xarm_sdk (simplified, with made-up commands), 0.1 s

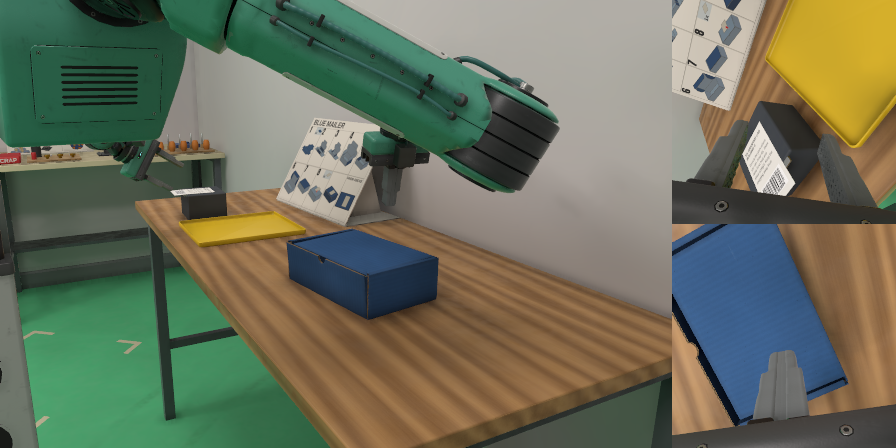R 543 -52 182, 6 23 -97, 97 -23 0, 0. L 370 639 144, 84 -1 -55, -54 -19 -82, 59. Base. Camera -101 -846 392, 54 81 -25, 83 -55 0
right.set_servo_cartesian([542.6, -52.0, 181.9, -179.9, -13.9, 76.4])
right.set_gripper_position(0)
left.set_servo_cartesian([369.6, 639.4, 143.9, -123.9, -9.8, -84.5])
left.set_gripper_position(458)
base.move(0.0, 0.0, 0.0)

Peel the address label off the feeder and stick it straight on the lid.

right.set_servo_cartesian([545.4, -38.6, 183.1, -179.6, -14.5, 83.9])
left.set_servo_cartesian([356.4, 690.7, 142.7, -121.4, -5.5, -91.3])
left.set_gripper_position(485)
base.move(0.2, 0.0, 0.0)
